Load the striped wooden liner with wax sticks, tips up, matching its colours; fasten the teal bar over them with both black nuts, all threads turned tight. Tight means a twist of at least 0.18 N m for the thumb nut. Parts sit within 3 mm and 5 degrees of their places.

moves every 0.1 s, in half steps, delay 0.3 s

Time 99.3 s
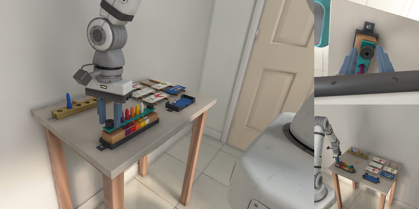C524 R473567362500600500400500500035e522431345

R500500500500394500486
R500500500500428500500
R502498500500464500500
R500498500500486500500
hold
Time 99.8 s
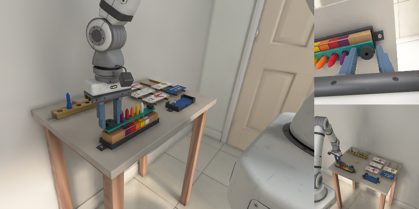C524 R473567362500600500438500422030e521431345

hold
hold
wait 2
R502500500500550500500
R502500500500600500500
R502500500498626500500
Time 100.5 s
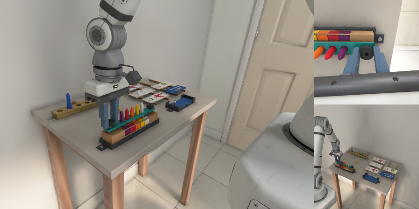C524 R473567362500600500446500416025e521431345

R500500500498628500500
R500500500498630500500
R500500500498630500500
R500500500498630500500
R500500500498628500500
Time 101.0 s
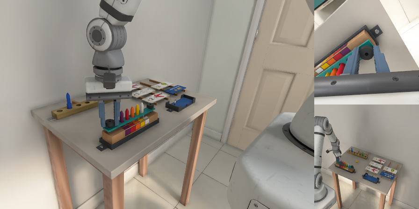C524 R473567362500600500401500488025e521431345

R500500500498628500500
R500500500498628500500
R500500500498630500500
R500500500498630500500
R502500500498628500500
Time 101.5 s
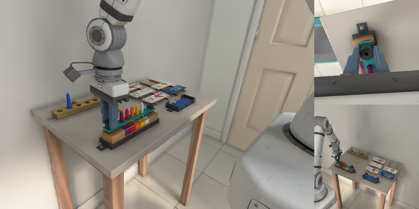C524 R473567362500600500446500584025e521431345

R502500500498628500500
R502500500498630500500
R500500500498630500500
R500500500498628500500
R500500500496628501500
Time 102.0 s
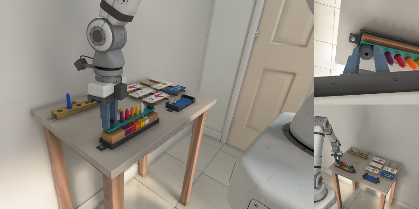C524 R473567362500600501553500585025e521431344

R500500500496630501500
R500500500498630502500
R500500500498628502500
R502500500498628500500
R500500500498630500500
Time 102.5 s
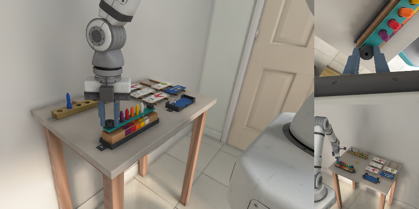C524 R473567362500600500599500489025e521431345

R500500500500630500500
R500500500500628500500
R500500500498620500510
R500500500498578500500
R502500500500532500500
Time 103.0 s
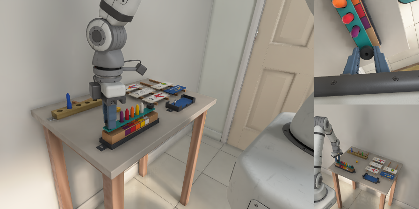C524 R473567362500600500533500406025e521431345

hold
R500498498500492500500
R498498500500452500500
R500500500500406500500
R502500500502380500500
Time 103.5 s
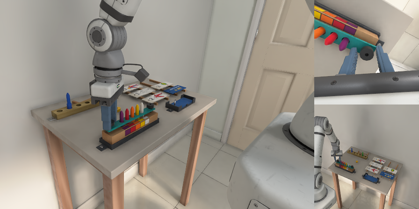C524 R473567362500600500488500401035e521431345

R502500500502374502500
R500500500500374502500
R500500500500374500500
R498500500502374500500
R498498500502374500500
